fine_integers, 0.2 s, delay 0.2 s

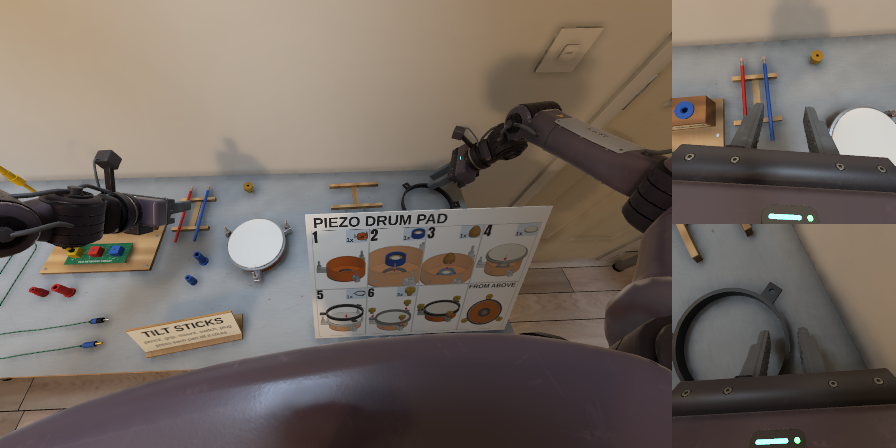R 599 -371 839, 25 48 -84, 89 -46 0, 30. L 517 293 960, 65 -18 -74, -28 -96 -1, 44. Base. Camera 124 -10 1426, 53 -8 -85, -14 -99 0
59891,-37098,83852,-23578,-14391,-6941,2975,51721,29313,95994,28168,-4081,10946,4380,0,0,0

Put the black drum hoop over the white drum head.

59911,-37254,82915,-23605,-14365,-6987,2975,51717,29308,96007,28170,-4080,10947,4380,-4,-6,-2
